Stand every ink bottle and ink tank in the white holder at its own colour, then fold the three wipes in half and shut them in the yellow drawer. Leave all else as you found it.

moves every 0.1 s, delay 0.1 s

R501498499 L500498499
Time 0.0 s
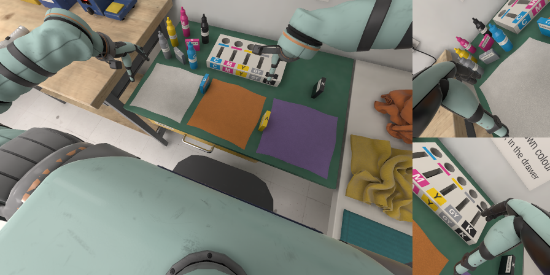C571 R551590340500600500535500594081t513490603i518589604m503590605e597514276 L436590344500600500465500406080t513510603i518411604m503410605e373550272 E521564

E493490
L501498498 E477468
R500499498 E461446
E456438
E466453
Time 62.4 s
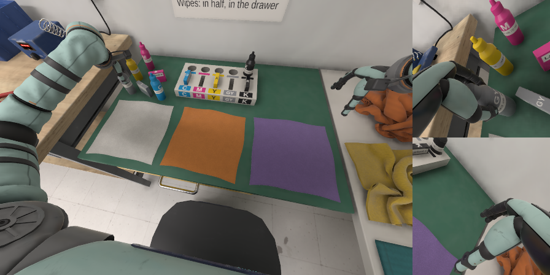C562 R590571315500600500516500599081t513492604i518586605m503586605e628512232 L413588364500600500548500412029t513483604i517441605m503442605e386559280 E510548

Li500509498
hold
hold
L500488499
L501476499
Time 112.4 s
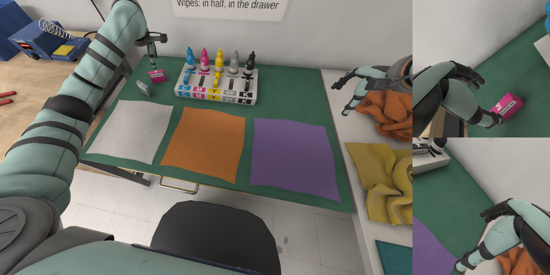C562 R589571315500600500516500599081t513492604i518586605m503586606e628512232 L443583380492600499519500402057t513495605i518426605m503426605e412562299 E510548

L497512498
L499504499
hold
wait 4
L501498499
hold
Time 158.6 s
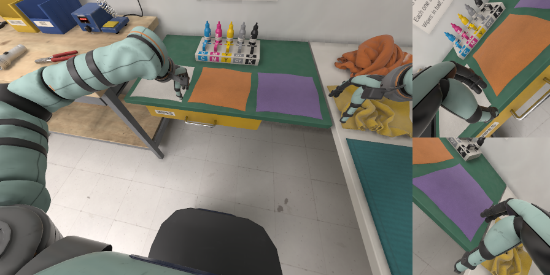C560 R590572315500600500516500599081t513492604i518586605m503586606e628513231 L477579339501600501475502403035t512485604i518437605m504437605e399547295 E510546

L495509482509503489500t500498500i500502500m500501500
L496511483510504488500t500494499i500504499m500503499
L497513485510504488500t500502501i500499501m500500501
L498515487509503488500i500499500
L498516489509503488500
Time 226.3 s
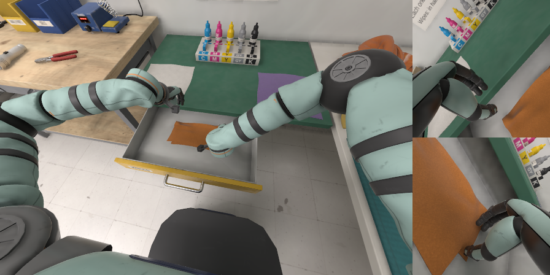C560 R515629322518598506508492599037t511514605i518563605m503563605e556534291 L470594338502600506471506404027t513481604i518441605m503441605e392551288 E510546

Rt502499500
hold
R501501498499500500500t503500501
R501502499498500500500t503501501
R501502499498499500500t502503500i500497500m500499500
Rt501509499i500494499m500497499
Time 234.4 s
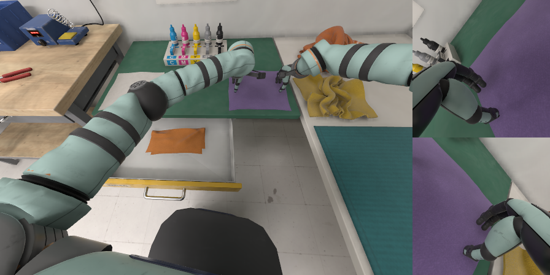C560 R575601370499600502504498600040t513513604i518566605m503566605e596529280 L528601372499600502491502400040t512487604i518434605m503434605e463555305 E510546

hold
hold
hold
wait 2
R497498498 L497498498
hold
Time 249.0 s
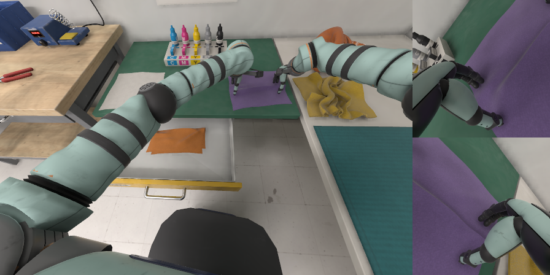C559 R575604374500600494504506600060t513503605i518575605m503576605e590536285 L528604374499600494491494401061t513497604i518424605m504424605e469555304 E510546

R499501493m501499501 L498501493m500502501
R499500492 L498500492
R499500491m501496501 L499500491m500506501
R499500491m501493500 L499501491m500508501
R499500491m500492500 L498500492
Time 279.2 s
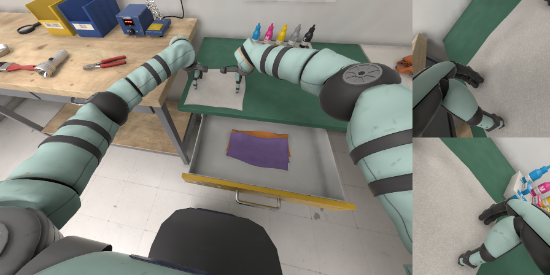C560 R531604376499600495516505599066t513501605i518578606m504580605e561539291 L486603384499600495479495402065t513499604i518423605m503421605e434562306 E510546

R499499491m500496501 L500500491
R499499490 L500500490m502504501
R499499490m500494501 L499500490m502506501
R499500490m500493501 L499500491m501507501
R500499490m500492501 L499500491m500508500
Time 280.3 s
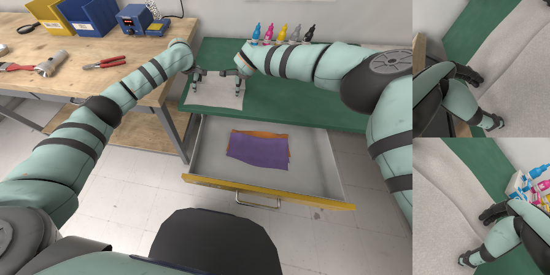C560 R530603371499600495516506599064t513501605i518578606m504577606e566534290 L485603379499600495478495403064t513499604i518423605m504423605e429564304 E510546

hold
hold
R500500495 L499500496m499503500
R499500493m499497500 L499501494
R499499492 L499501493
R499499491 L498500492m500503501
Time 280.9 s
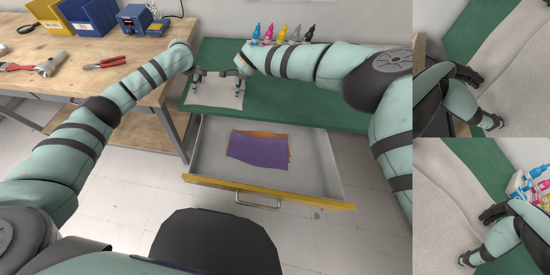C560 R530603370499600495516505599064t513501605i518578606m504577605e567533290 L485603378499600495478495403063t513499604i518423605m503424605e428564304 E510546

R500500492m500498500 L498501492m500503501
R500499494 L499501494
R500499496
hold
Rm500498500 Lm501507500
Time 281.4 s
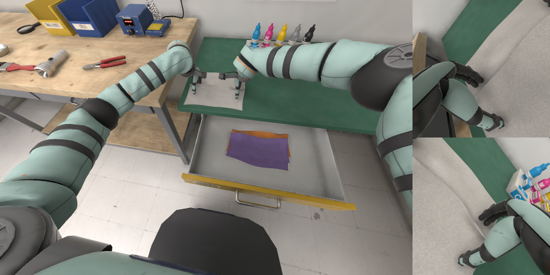C560 R530603368499600494516506599064t513501605i518578606m503577605e568532290 L485603376499600495478495403065t513499604i518423605m503420605e426565303 E510546

hold
Rt500502500i500497500m500496500 Lt500496500i500505500m501502500
R501498498t500504500i500496500m500495500 L500500497498499501500t500494500i500506500m501500500
R501497498i500496500 L500499497t500494500i500506500
R501497499t500504500i500496500m500495500 L500499499t500494500i500506500m500501500
R500498500501500500500t500504500i500496500m500495500 L500499500t500495500i500506500m500501500
R500499500502500500500t500504500i500496500m500495500 L500500500501500499500t500495500i500506500
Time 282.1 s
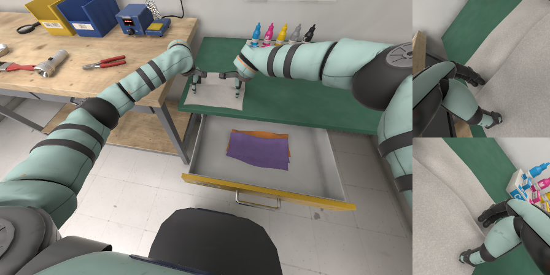C560 R530603368499600494516506598056t513504605i518574606m503572605e569531290 L485603376498600494479494402057t513493604i518429605m504419605e427564303 E510546

R501499501502500500500t500504500i500496500m500495500 L500500501t500495500i500505500
R501499501502500500500t500504500i500496500m500495500 L500500501501500500500t500495500i500505500
R501500501502500500500t500504500i500495500m500495500 L501500502501500500500i500505500
R501500501t500504500i500495500m500495500 L501500502501500500500t500497500i500504500
R501500501501500499500t500504500i500495500m500495500 L501500501502500500500t500497500i500504500
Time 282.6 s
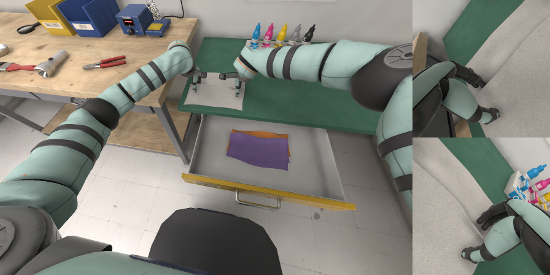C560 R530603369499600497516503599044t513510605i518568606m503565605e569532290 L485603377499600496479496402044t513487604i518437605m504423605e427565303 E510546

Rt500504500i500495500m500495500 L500500501t500497500i500504500
R501499500501500500500t500504500i500495500m500495500 L500500501t500497500i500504500
Rt500504500i500494500m500495500 L500500501t500497500i500504500
R501499500t500505500i500494500m500495500 Lt500497500i500504500
Rt500505500i500494500m500495500 L500500500t500497500i500504500
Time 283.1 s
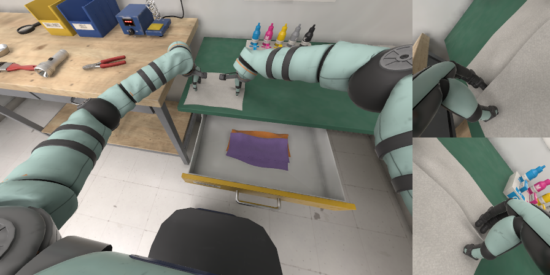C560 R531604370500600499516501599031t513515605i518560606m503558605e568533290 L485604378499600498479498402037t513483604i518443605m504423605e427565303 E510546

Rt500505500i500494500m500495500 Lt500497500i500504500
Rt500505500i500494500m500495500 Lt500497500i500505500
Rt500506500i500494500m500495500 Lt500497500i500505500
Rt500506500i500494500m500495500 Lt500497500i500506500
Rt500506500i500494500m500495500 Lt500497500
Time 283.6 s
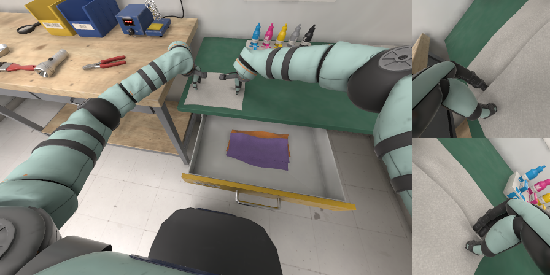C560 R531604370500600499516501599016t513522605i518551606m503550605e568533290 L485604379499600498479498402033t513479604i518446606m504422605e428565303 E510546

Rt500506500i500493500m500494500 Lt500497500i500502499
Rt500506499i500493499m500494499 Lt499497500
Rt500506499i500492498m500494499
Rt500506500i500493498m500494500 Lt500497500
Rt500505500m500494500
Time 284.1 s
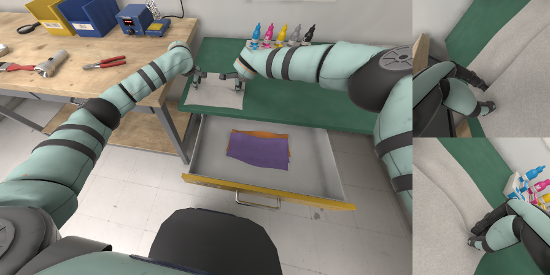C560 R531604370500600499516501599003t513528605i518544606m503544606e568533290 L485604379499600498479498402029t513475604i518446606m504420605e428565303 E510546

Rt500509497i499494498m500497498 Lt500497500
Rt502521492i498487494m501492495 Lt500497500
Rt503531486i497481490m502489493 Lt500497500
Rt503531486i497480490 Lt500497500
Lt500497500
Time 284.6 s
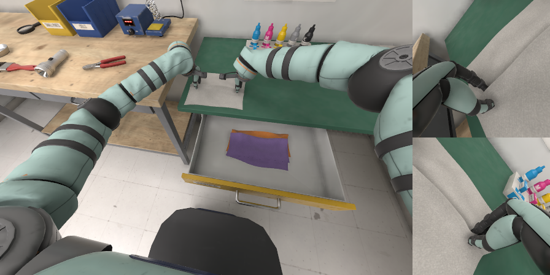C560 R531603370500600499516501599000t513530605i518541605m503539605e568533290 L485604379499600498479498402025t513471604i518446606m504420605e428565304 E510546

Lt500497500
Lt500497500
Lt500497500
L501499499t500497500
Lt500497500
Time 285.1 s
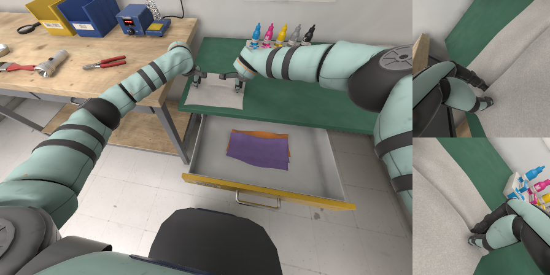C560 R530603370500600499516501599000t513530605i518541605m502538605e568533290 L485604379499600498479498402021t513467604i518446606m504419605e428565304 E510546

L500498498t500497500
Lt500496500
L500498499
Lt499495500
Lt500494498i499504499m500503500
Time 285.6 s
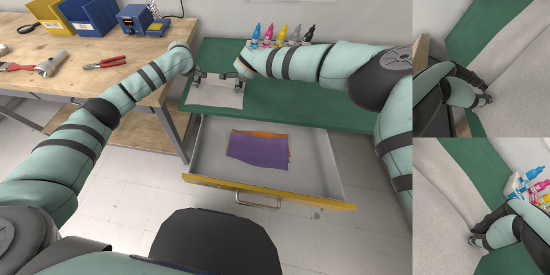C560 R530603370500600499516501599000t513530605i518541605m502538605e568532290 L485603378499600498479498402017t513463605i518448605m504419605e428565303 E510546

Lt501484493i499512496m500509500
Lt503475487i499519493m500512499
Lt503474486i499519492m500511499
Lt503475487
Li498519492m500503500
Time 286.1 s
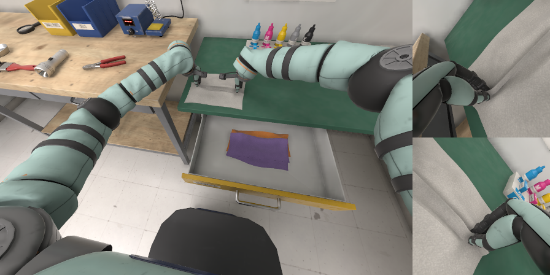C560 R530603370500600499516501599000t513530605i518541605m502538605e568532290 L485603378499600498479498402005t512457603i519449605m504430604e428565303 E510546

Lt505477488i500520492
Lt505476487i500522491m500502500
hold
R501500499 Lm500502500
hold
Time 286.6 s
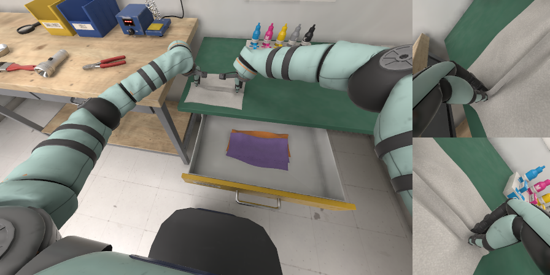C560 R530603370500600499516501599000t513530605i518541605m502538605e568532290 L485603378499600498479498402002t510456603i515448606m504435604e428565304 E510546

Li501523491
L500498499
R501497498500501500500 L500496499500501500500t506476487
R500495499 L501493499500502499500m500501500
R500492499500501500500 L501491499i498523490
R501489498 L500489498
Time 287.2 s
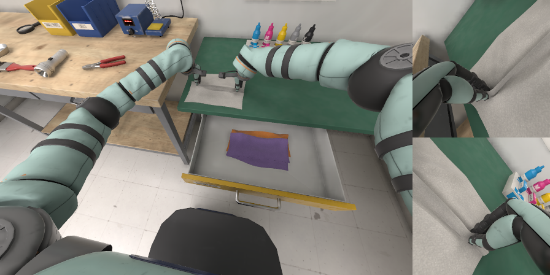C560 R530602370500600498517502598000t513531605i518541605m502538605e568532290 L485602378500600498477498403000t511456603i519449606m504436604e427564303 E510546

R501487498 L500487498
R501485498 L500485498
R501482498 L501482498
R501480497 L501480498
R502479496 L501478497
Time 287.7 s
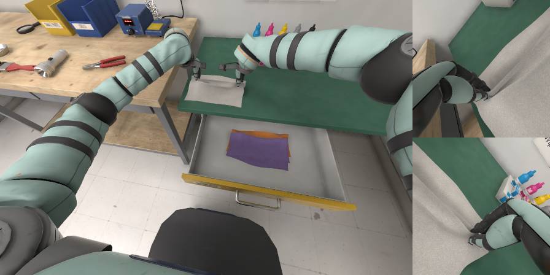C560 R530595370500600499518501598000t513531605i518541605m502538605e568527289 L485594378500600498477498403000t510455603i518449606m504436604e427561304 E510546

R503476496 L501476496
R503475496 L502474496
R504474494 L503474495
R505474492 L504474493
R506475491 L505475491
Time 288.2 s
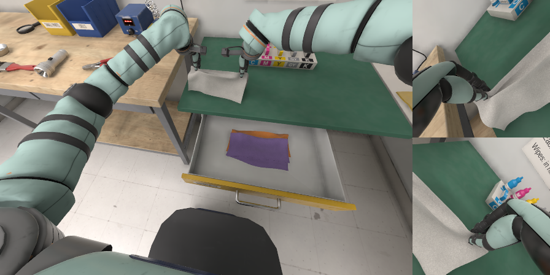C560 R532582368500600499518501598000t513531605i518541605m502538605e571519287 L487581376500600498477498403000t510455603i518449606m504436604e427555306 E510546

R506477491 L506477491
R506480491 L505480491
R506484492 L505483492
R505488493 L504488493
R503493496 L502493496
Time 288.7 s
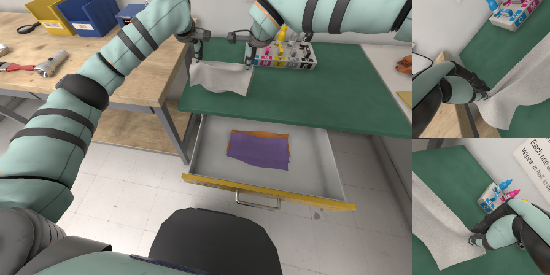C560 R535572364500600499518501598000t513531605i518541605m502538605e576511284 L489571372500600498477498403000t510455603i518449606m504436604e428550307 E510546

hold
hold
R500499498
hold
hold
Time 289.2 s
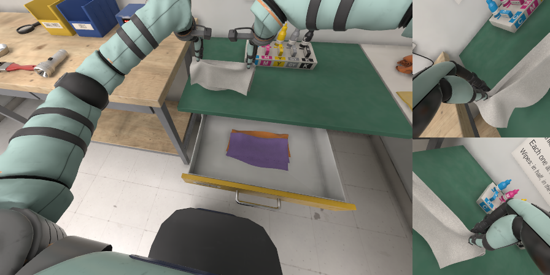C560 R535571364500600499518501598000t513531605i518541605m502538605e577510283 L490570372500600498477498403000t510455603i518449606m504436604e428549307 E510546

hold
hold
hold
hold
hold
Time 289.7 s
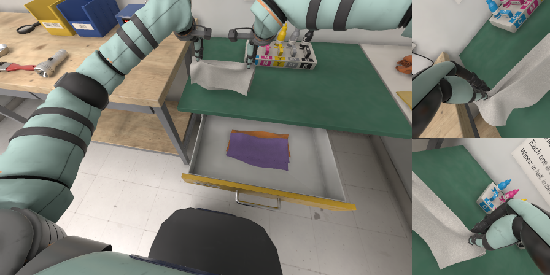C560 R535571364500600499518501598000t513531605i518541605m502538605e577510283 L490570372500600498477498403000t510455603i518449606m504436604e428549307 E510546

hold
hold
hold
hold
hold
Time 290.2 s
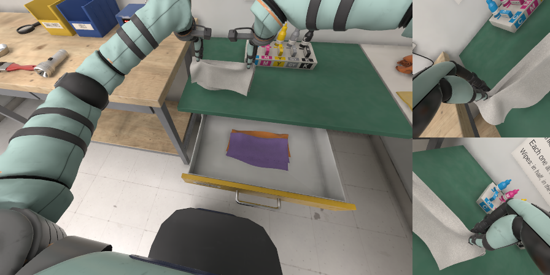C560 R535571364500600499518501598000t513531605i518541605m502538605e577510283 L490570372500600498477498403000t510455603i518449606m504436604e428549307 E510546

hold
hold
hold
hold
hold
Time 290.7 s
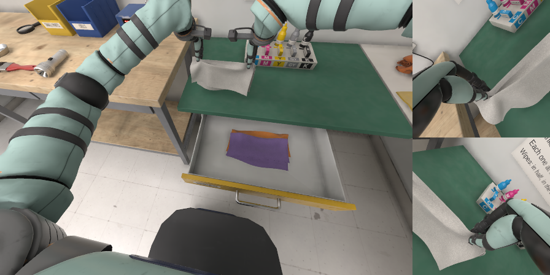C560 R535571364500600499518501598000t513531605i518541605m502538605e577510283 L490570372500600498477498403000t510455603i518449606m504436604e428549307 E510546

R505498491499500500500 L505498491
R511498482 L510499482500500501500
R516498475498500501500 L515499475
R518498471 L517498471498500501500
R519498469497500500500 L518498469497500501500
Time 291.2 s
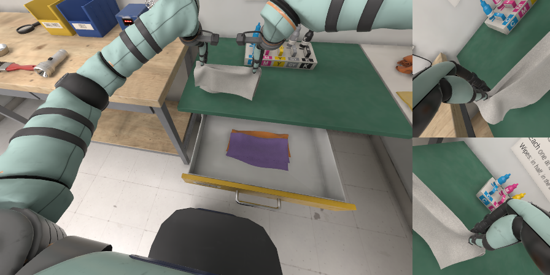C560 R540571356499600497518504598000t513531605i518541605m502538605e583507280 L495571364499600498478497403000t510455603i518449606m504436604e428549307 E510546

R518499468496500500500 L518499468497500501500
R518500469496500501500 L517500469496500501500
R517500469496500501500 L516500469496500501500
R517500468496500500500 L517499468496500501500
R517500468496500500500 L516500468496500501500
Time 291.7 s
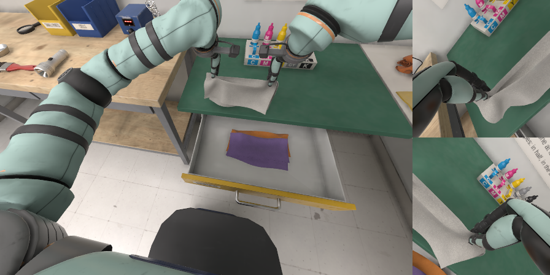C560 R548571341498600492518509598000t513531605i518541605m502538605e597503270 L503571349498600492478492403000t510455603i518449606m504436604e431547308 E510546

R517500468495500501500 L516500468496500500500
R516501468495500501500 L516501468496500500500
R516502469495500501500 L516502469495500501500
R517503469495500501500 L516503469494501502500
R517504470494500500500 L516504469494500501500
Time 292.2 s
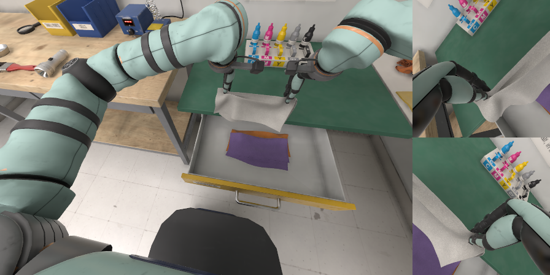C560 R559573322496599483518517597000t513531605i518541605m502538605e608502259 L514573330496599484478483404000t510455603i518449606m504436604e436543309 E510546

R517506470494500500500 L516506469495500501500
R516508470494499501500 L515509470494500501500
R515510471494500501500 L515510471494500501500
R513512471494500501500 L513512471494500502500
R510514471494500501500 L510514470494500502500e515508499
